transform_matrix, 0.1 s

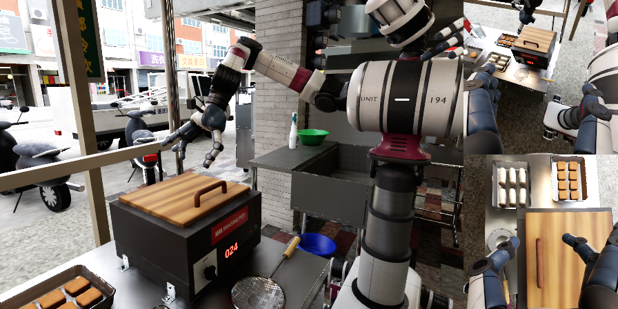R 590 -410 358, 53 -6 -85, 3 -99 10, 66, tips 0 -43 145, 23 102 130, 0 41 147, -23 102 130. L 282 67 611, 26 -78 -57, -96 -27 -8, 126, tips 0 76 145, 23 -74 147, 0 -74 147, -23 -74 147. Camera 1078 84 542, -77 -59 -25, -60 80 -2
right matrix: 0.850 0.034 0.526 0.590 0.080 -0.995 -0.065 -0.410 0.521 0.097 -0.848 0.358; gripper: 0.066; thumb: 0.000 -0.043 0.145; index: 0.023 0.102 0.130; middle: 0.000 0.041 0.147; ring: -0.023 0.102 0.130
left matrix: 0.091 -0.960 0.264 0.282 -0.563 -0.268 -0.781 0.067 0.821 -0.078 -0.565 0.611; gripper: 0.126; thumb: 0.000 0.076 0.145; index: 0.023 -0.074 0.147; middle: 0.000 -0.074 0.147; ring: -0.023 -0.074 0.147

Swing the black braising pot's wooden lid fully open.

right matrix: 0.894 0.008 0.448 0.571 0.050 -0.995 -0.082 -0.416 0.445 0.096 -0.890 0.365; index: 0.023 0.103 0.129; ring: -0.023 0.103 0.129
left matrix: 0.091 -0.960 0.265 0.282 -0.563 -0.269 -0.781 0.067 0.821 -0.078 -0.565 0.611
